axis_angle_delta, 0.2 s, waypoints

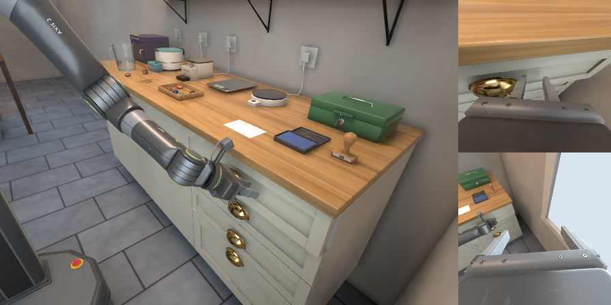R 621 126 448, 43 69 -58, 86 -50 5, 110. L 484 620 52, 22 80 -55, 96 -27 1, 34. Camera 825 226 465, -64 58 -50, 65 75 4

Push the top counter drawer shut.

right position: 0.0 0.1 0.0; rotation: -0.72 -0.01 0.70 0.1
left position: 0.0 1.6 0.0; rotation: -0.07 0.00 -1.00 0.1; gripper: 3.4
